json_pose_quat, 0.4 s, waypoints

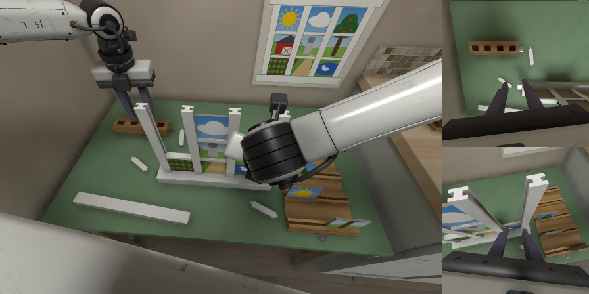R 416 -13 938, 52 0 -85, -17 -98 -11, 38. L 499 340 936, 0 2 -100, 30 -95 -2, 40. Base. Head 13 53. Camera 142 16 1339, 59 14 -80, 22 -97 0
{"right": {"position": [0.416, -0.013, 0.938], "rotation": [0.029, -0.957, 0.097, -0.271], "gripper": 0.038}, "left": {"position": [0.499, 0.340, 0.936], "rotation": [0.011, -0.988, -0.152, -0.002], "gripper": 0.040}, "base": [0.000, 0.000, 0.000], "head": [0.227, 0.926]}

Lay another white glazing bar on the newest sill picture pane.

{"right": {"position": [0.423, -0.001, 0.922], "rotation": [0.027, -0.935, -0.067, -0.346]}, "left": {"position": [0.579, 0.284, 0.808], "rotation": [-0.001, -0.988, -0.152, 0.001]}, "head": [0.225, 0.926]}
